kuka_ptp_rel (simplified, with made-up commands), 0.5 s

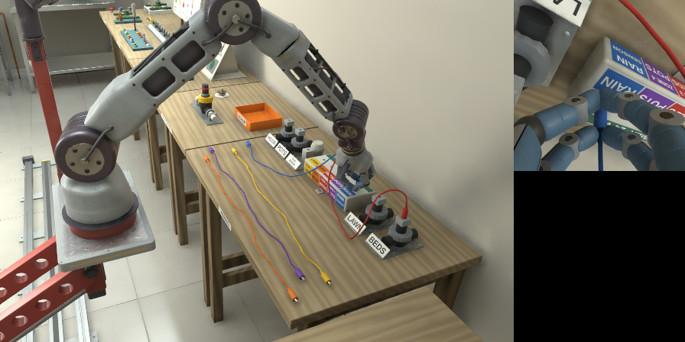R joints 14 43 94 38 30 -168, 935 -90 938, 36 22 -91, -54 84 -1, 0, tips 18 -4 145, 18 5 145, -18 9 146, -18 -8 146. Torso joints 455. Base. Camera 240 -952 1602, 35 78 -51, 92 -40 2

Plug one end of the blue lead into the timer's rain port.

PTP_REL {A1 -0.20, A2 -0.99, A3 -0.67, A4 -2.07, A5 1.38, A6 2.52}
